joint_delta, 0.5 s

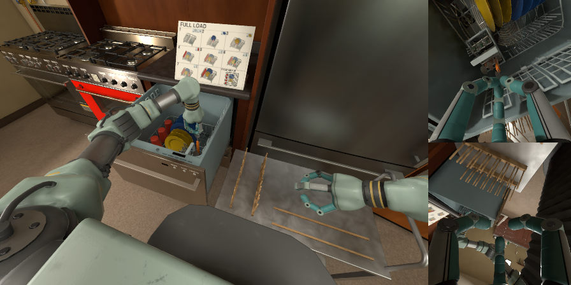R joints 72 67 -88 128 -96 43 52, 400 -141 458, 16 73 -66, -98 21 -1, 34, tips 0 -25 133, 21 12 133, -21 13 133. L joints 65 36 -61 69 102 -113 -116, 606 304 367, 5 0 -100, 100 -1 5, 1, tips 0 9 147, 6 -5 145, -7 -5 145. Torso joints 362. Base. Head 20 48. Camera 101 26 920, 63 23 -74, 34 -94 0

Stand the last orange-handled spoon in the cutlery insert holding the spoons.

R500500500500500500500501t500500500i500500500m500500500 L426502506525380609530499t500489495i491507494m509507494 B500500500
